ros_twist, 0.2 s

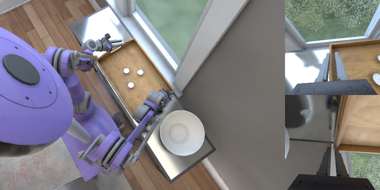R 424 -43 887, 58 3 -82, -2 100 3, 15. L 354 405 920, 83 3 -56, 2 -100 -3, 16. Camera 92 -206 1960, 17 23 -96, 83 -55 2

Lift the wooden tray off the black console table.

right_twist: {linear: {x: 0.004, y: 0.031, z: 0.000}, angular: {x: -0.05, y: -0.07, z: 0.00}}
right_gripper: {position: 0.044}
left_twist: {linear: {x: 0.001, y: 0.034, z: -0.005}, angular: {x: -0.06, y: -0.01, z: 0.00}}
left_gripper: {position: 0.044}
